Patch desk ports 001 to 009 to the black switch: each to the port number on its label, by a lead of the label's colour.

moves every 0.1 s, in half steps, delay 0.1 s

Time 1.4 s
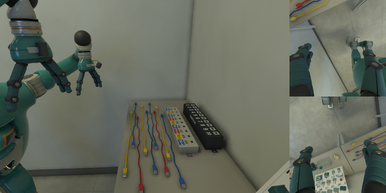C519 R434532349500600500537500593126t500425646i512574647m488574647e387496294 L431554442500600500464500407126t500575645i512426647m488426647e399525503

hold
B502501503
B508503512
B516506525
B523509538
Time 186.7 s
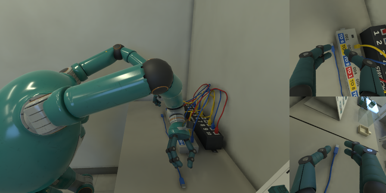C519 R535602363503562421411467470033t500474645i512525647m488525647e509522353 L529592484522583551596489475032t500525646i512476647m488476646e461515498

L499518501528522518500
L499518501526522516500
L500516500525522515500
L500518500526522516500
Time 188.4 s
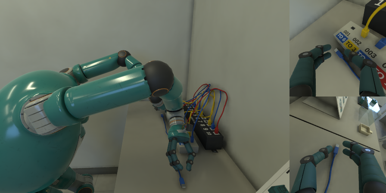C519 R534606362503561421410466471023t500479645i512519647m488519647e510525353 L529602484524562575579533448033t500525646i512475647m488475646e470523483

R496530493t500502500i500499500m500498500
R499526496t500504499i500496499m500496499e503510503
R499522499t500498501i500501501m500502501e503508509
R500518500t500499501m500501501
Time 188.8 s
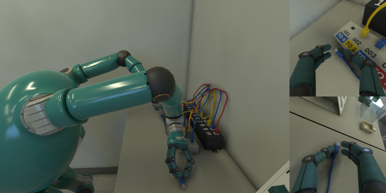C519 R533612361503561421410466471015t500483645i512516646m488516646e511528354 L529602484524562575579533448033t500525646i512475647m488475646e470523483

R500514500t500502501i500497501m500498501 L500502500
R500508500t500504500i500495500m500496500
R500506500t500505500i500494500m500495500
R500506500t500504501i500494500m500495500
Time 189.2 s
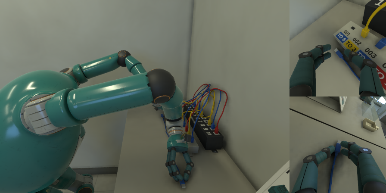C519 R533614361503561421410467471013t500485645i512514647m488515647e511529355 L529602484524562575579533448033t500525646i512475647m488475646e470523483

R499506499t500499501i500494500m500499500
R499506499i500494499
R499508499501502501500t500506498i500495498m500493498
Rt500519491i500487493m500483493
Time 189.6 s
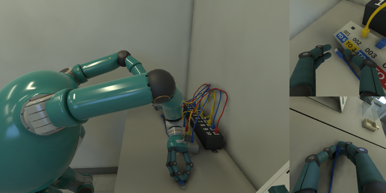C519 R534614361503561421410467471006t500488645i512506647m488514647e511529355 L529602484524562575579533448033t500525646i512475647m488475646e470523483

Rt500529483i500480488m500473487
Rt500530480i500480487m500470484
Rt500528481i500484490m500468483
Rt500527482i500486492
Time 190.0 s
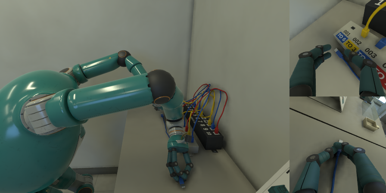C519 R534614361502561421410467472000t500493643i512497641m488515647e511529355 L529602484524562575579533448033t500525646i512475647m488475646e470523483

Rt500526483
hold
R496502498
R496500498
R489492500501502501500 L500498500
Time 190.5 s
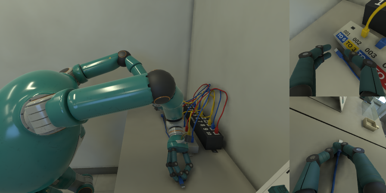C519 R533614361502561421410466472000t500493643i512496641m488515647e511529355 L529602484524562575579533448033t500525646i512475647m488475646e470523483

R477484499500506503500t500524486i500489493m500469484
R460480501501512504500t500519490i500493496m500473487
R445478502501516507500t500513494i500497499m500477490
R438478503500520508500t500509496i500501500m500481492e495484488
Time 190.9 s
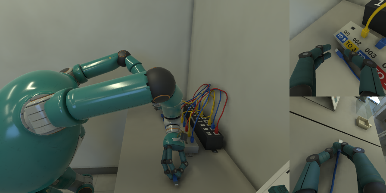C519 R527611361496562421409464477000t500493643i512497642m488515647e511527353 L529602484524562575579533448033t500525646i512475647m488475646e470523483

R433478502501522510500t500510496i500499500e493480490 L500498500
R431480502501522510500t500511495e493482484
R430482505501520507500t500514493i500495498m500478491
R429486509501520507500t500511495i500498499m500481492
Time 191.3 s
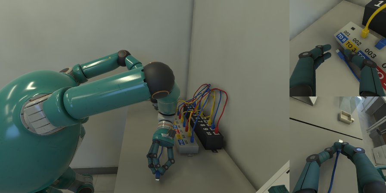C519 R511607361480561424410458491000t500491644i512498643m488515647e509524350 L529602484524562575579533448033t500525646i512475647m488475646e470523483

R430488513500518506500t500515492i500496497m500479490
R430492516500518503500t500511495i500499499m500481492
R430494519500518500500 L500498500
R433496516500518500500e497490506
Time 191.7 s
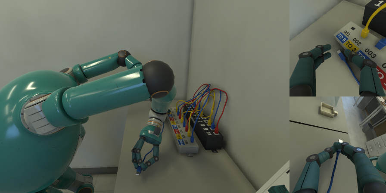C519 R496604364468561427410456503000t500491644i512498642m488514648e509522348 L529602484524562575579533448033t500525646i512475647m488475646e470523483

R436498510501516501500
R445500497501512501500
R457502483500508500500 L501500499
R469504466 L499500493
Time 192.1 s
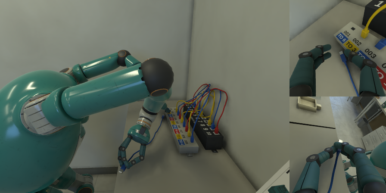C519 R483604365461561431411456511000t500491644i512498642m488514648e508521347 L529601484524562575579533448033t500525646i512475647m488475646e470523483

R476506457 L495500483500502500500
R479506451 L491500470
R481506450 L489498459500504500500
R483506453 L486500450500504500500
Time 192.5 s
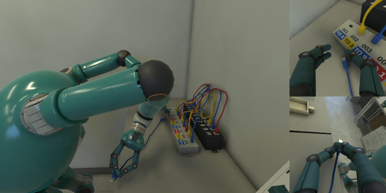C519 R477605355461561431411456512000t500491644i512498642m488514648e507521339 L527601480525562575578533447033t500525646i512475647m488475646e470523481

R483504458e492514453 L486500447500504500500e504496463
R487502468e492512459 L486500447501504501500
R492502480 L485500449500504500500
R496502490499500501500 L486500450500504500500
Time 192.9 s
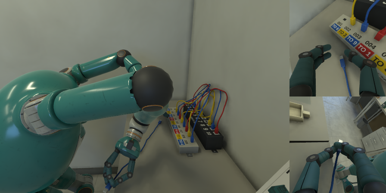C519 R474606347460561431411456512000t500491644i512498642m488514648e505523330 L525601468527561574576534445033t500525646i512475647m488475646e471522474

L487498454500504500500
L491500467
L494500479
L498502489
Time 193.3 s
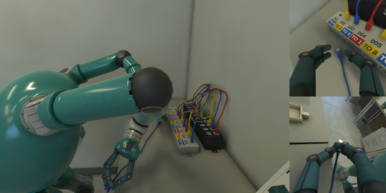C519 R474606346460560431411456513000t500491644i512498642m488514648e505524329 L522601460529561574575533443033t500525646i512475647m488475646e472522468

hold
hold
hold
L498510504500502500500t500495500i500505500m500504500
Rm500480491 L498520507
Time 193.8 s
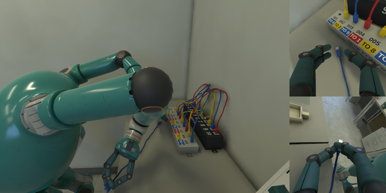C519 R474606346460560431411456513000t500491644i512498642m488514648e505524329 L522601459529561573575533443033t500525646i512475647m488475646e472523467

L500530511500502500500t500495500i500505500m500504500
L500532511500502500500t500496500i500504500m500504500
L498532507t500497499i500502499m500501500
L500526503t500491497i500507498m500507498
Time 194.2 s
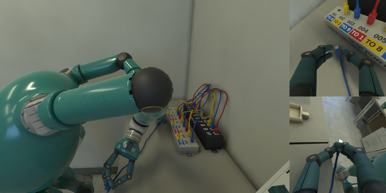C519 R474606346460560431411456513000t500491644i512498642m488514648e505524329 L522607461530561573574533442023t500520646i512481647m488480646e473526468

L501520501t500498500i500502500m500501500
L500516500t500493498i500506499m500506499
L500512500t500499501i500502501m500502501
L500506500t500498501i500503501m500503501
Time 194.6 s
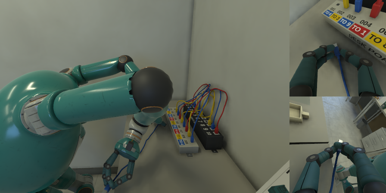C519 R474606346460560431411456513000t500491644i512498642m488514648e505524329 L522612461530561573574534442011t500513644i512486646m488484646e474530468

L500504500t500504502i500503501m500498501
Lt500504501i500504500
L499506501i500505500
Li500505500
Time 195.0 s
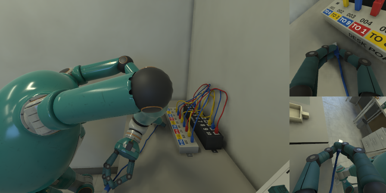C519 R474606346460560431411456513000t500491644i512498642m488514648e505524329 L522612461530561573574533442009t500513644i512490647m488483647e474530468

Rt500510496 Li500505500
Lt500500501i500502499m500503499
Lt500487494i500511494m500513495
Lt500475487i500519489m500523490
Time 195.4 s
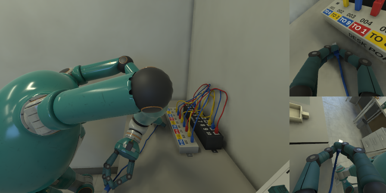C519 R474606346460560431411456513000t500491645i512498642m488514647e505524329 L522613461530561573574533442006t500512644i512494646m488484646e474530468

Lt500472482i500522487m500526487
Lt500475484i500517490m500527487
R501498501501500499500 Lt500476485m500528487
R507496504503502497500 L500500500
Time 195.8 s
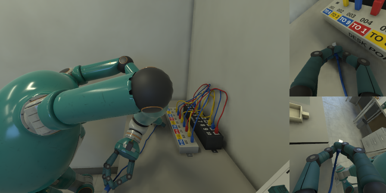C519 R474606346460561431411456513000t500491645i512498642m488514647e505524329 L522613461530561573574533441000t500507642i512503641m488485646e474530468

R511492509503504494500 L500494500m500528486
R519486515507506490500 L499482501m500529486
R529480522510510485500 L497468500499500499500t500481490i500511494m500526488
R537476525513512482500 L499460501494498497500t500487494i500507497m500521491
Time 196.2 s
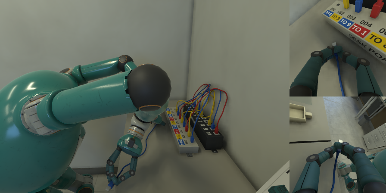C519 R477604349461566435409460514000t500491645i512498642m488514647e504522327 L522610461530561573574533441000t500506642i512503641m488484646e474529468

R541472530513514479500 L501460504490492495500t500492497i500502499m500517493
R543470531513514479500 L505468509486484491500t500493497i500502499m500515494
R543470531513514479500e482476484 L508478512481480488500e492480524
R543472531515514478500e482478487 L509484513479478487500t500491496i500504498m500516494
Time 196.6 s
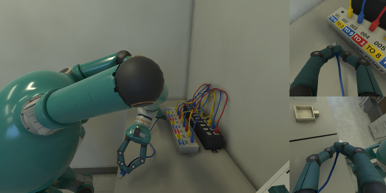C519 R486598356466577447406472520000t500491645i512498642m488514647e500518322 L522603462528566570580524445000t500508643i512502643m488485646e472523472

R543472531515514478500e484482485 L511486515478476485500
R543472531515514478500e485486487 L511490515475476485500
R543470531515514478500 L511488515475476485500
R543470531516514479500 L511488515475476485500
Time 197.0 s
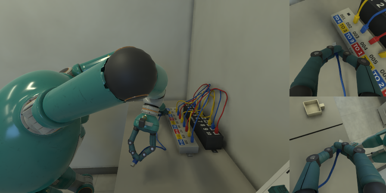C519 R496592363475588459405485528000t500491645i512498642m488514647e496513319 L524600465525575562590506457000t500508643i512502643m488485647e470520479

R543470531516514479500 L511486515475476485500
R541472533513514479500e496500493 L511488515475476485500
R543472534513514479500e499502496 L511488515477476484500
R543472537513514479500 L511488515477476484500
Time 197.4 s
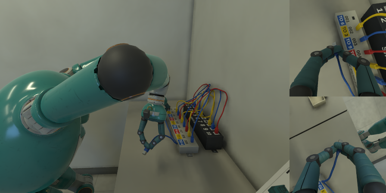C519 R505586370485595472407496537000t500491645i512498642m488514647e494512317 L527598468524582552596488475000t500509643i512502643m488485647e467519487

R540470542513514479500 L508488514475476485500
R536466551513512479500 L508488514475476485500
R536464556515512481500 L509488516475476485500
R536464562513512482500 L511486520475476485500
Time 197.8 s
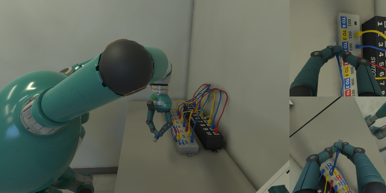C519 R515578382499599485412506547000t500491645i512498642m488514647e495510320 L529595472526588539596472499000t500509643i512502643m488485647e463518498

R536466565511512482500 L512484524475476485500
R536464565511510482500e514492539 L509484530477476484500
R536464565513510482500 L509482533477476484500
R535464563513512482500 L510480534475476485500
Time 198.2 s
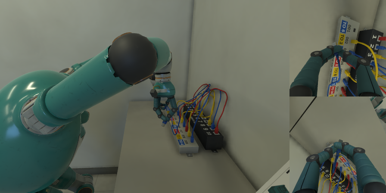C519 R522571395509599492417512554000t500491645i512498642m488514647e496508327 L531592477530591529591463519000t500509643i512502643m488485647e459518505

R536462565513512482500 L510482534476476486500
R536464565513512482500 L509482536476476486500
R536466565512512481500 L510482534475476485500e469500537
R536464565511510482500 L510482534477478484500e466500537
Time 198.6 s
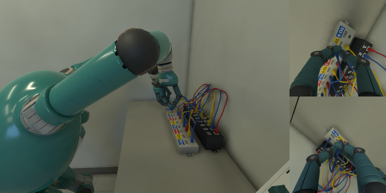C519 R530563409522598500424517563000t500491645i512498642m488514647e498505336 L533588484536591519581459542000t500509643i512502643m488485647e453519514

R536462565512510483500 L509482536477478484500e468504536
R536464565513512482500 L509482536475476485500e468504533
R536464565512512481500 L510482534475476485500
R536466565512512481500e495486554 L510484534477476484500
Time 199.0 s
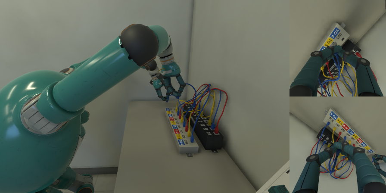C519 R538555424534594506432520571000t500491645i512498642m488514647e498502346 L535584492545589510567460562000t500509643i512502643m488485647e445519521

R535468563513510482500m500480490e494486552 L512488533477476484500
R538472555513510482500 L516498526475476485500
R539480548512512483500 L522510518475476485500
R542490540512510483500 L528528509478478485500
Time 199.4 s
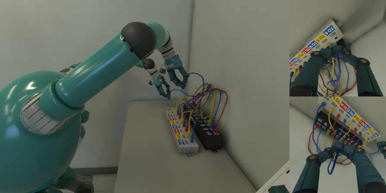C519 R546548437547588511441521578000t500490645i512498642m488514647e497500358 L538583498554584503550466580000t500509643i512502643m488485647e440521527

R544498530510510485500 L532540503479480487500
R542504521509508486500 L533544500483486491500
R535504517509508486500 L530540500490492493500
R525502512506506489500 L521528499496496496500
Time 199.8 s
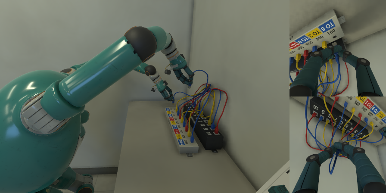C519 R555548444556581514449521584000t500490645i512498642m488513647e498502364 L545591499561579499536473589000t500509643i512502643m488485647e442527528

R515500508503504494500 L513516499
Re496496504 L507506499
R501502501501500499500
hold
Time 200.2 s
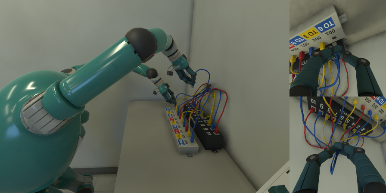C519 R558548445560579514453521586000t500490645i512498642m488513647e498503366 L548594499562578499535474590000t500509643i512502643m488485647e444530527

L500500500m500517493
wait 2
R504508499
R509518497
R514534498
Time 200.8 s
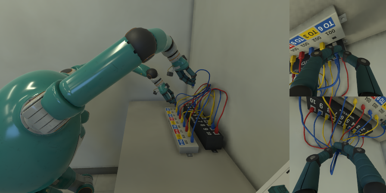C519 R559549445560579515452520586000t500490645i512498642m488513647e498503366 L548594499562578499535474590000t500509643i512502643m488485647e445530527

R520546498
R524554499
R526558498
R524558499e512524508
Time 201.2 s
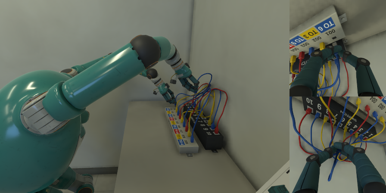C519 R564561445560579515452520586000t500490645i512498642m488513647e502509366 L548594499562578499535474590000t500509643i512502643m488485647e445530527

R521556499
R520552501
R520550501t500515492i500497499m500484494
R521548502
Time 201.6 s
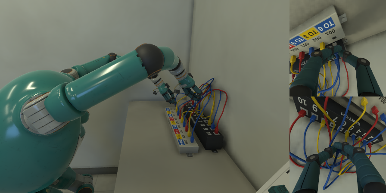C519 R568573445560579515452520586000t500490645i512498642m488514647e505515368 L548594499562578499535474590000t500509643i512502643m488485647e445530526

R521546502
R521542502
R524540502
R521536502e504518516
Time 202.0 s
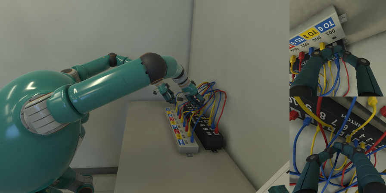C519 R573581445560579515452520586000t500492644i512498643m488515648e506519370 L548594499562578499535474590000t500509643i512502643m488485647e445530526

R518534502e504518513
R514524500
R508516500
R504506502 L500502500
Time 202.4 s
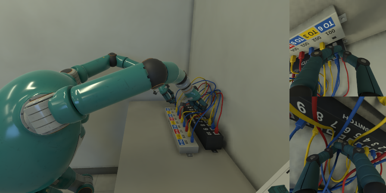C519 R576587446560579515452520586000t500492644i512498643m488515648e507524372 L548594499562578499535474590000t500509643i512502643m488485647e444530527

R501502501
hold
hold
hold
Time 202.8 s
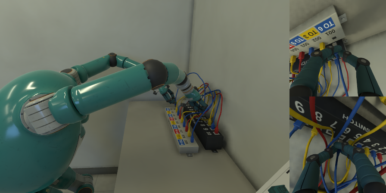C519 R577588446560579515452520586000t500492644i512498643m488515648e508525373 L548594499562578499535474590000t500509643i512502643m488485647e445530527

Lt500491497
hold
hold
hold
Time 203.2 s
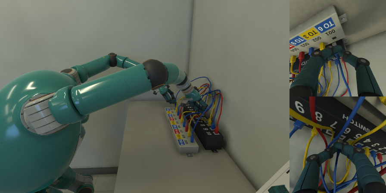C519 R577588446560579515452520586000t500492644i512498643m488515648e508525373 L548594499562578499535474590000t500509644i512502643m488486646e445530527

hold
R500502500
R503508500 L500506503
R506516503497502500500 L501512504499504501500
